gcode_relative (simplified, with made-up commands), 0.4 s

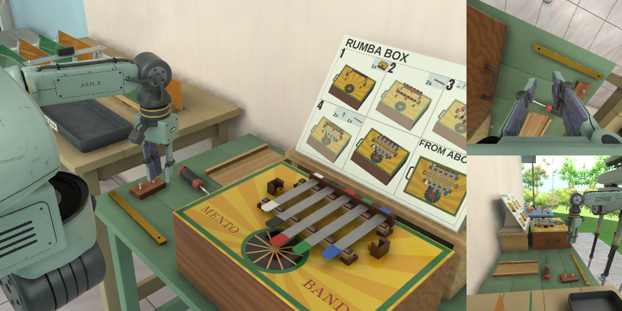R 587 302 158, 1 0 -100, -37 93 0, 29. Base. Camera 105 -510 737, 57 66 -50, 75 -66 0

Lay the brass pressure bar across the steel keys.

G91 G1 X-14.5 Y31.5 Z-23.3 A-0.2 B0.0 C27.0 S29.3
